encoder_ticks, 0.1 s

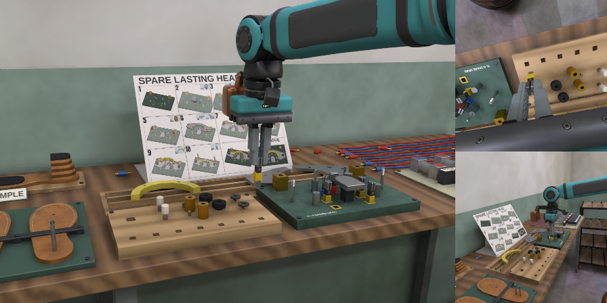R joints 45 -1 99 1 81 11, 482 -413 129, 1 1 -100, 82 57 1, 10. Base. Camera 348 403 379, 23 -93 -28, -97 -24 2
2556,2040,3177,2055,2972,2168,10,0,0,2048

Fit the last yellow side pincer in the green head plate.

2636,2031,3187,2049,2972,2088,0,0,0,2048
